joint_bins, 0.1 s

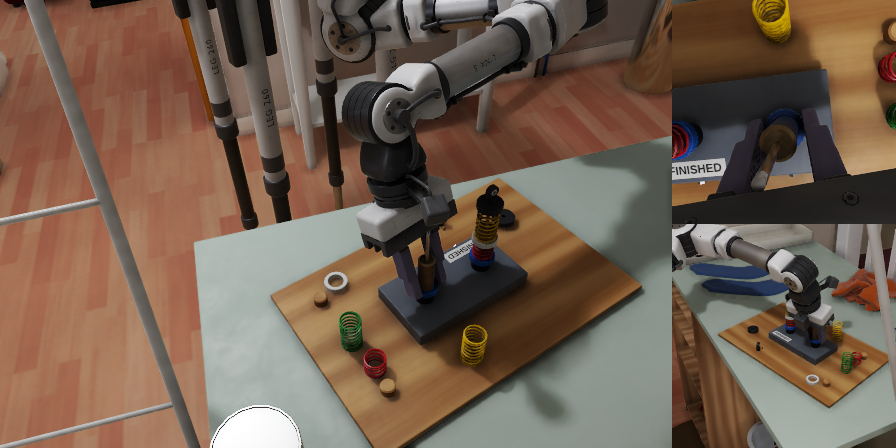R joints -28 107 84 115 94 88 -91, 690 -224 63, 37 2 -93, 5 -100 0, 31. Torso joints 636. Base. Camera 1026 -535 624, -61 35 -71, 56 83 -8

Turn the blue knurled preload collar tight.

126 127 127 129 128 126 137 94 128 128 128 128
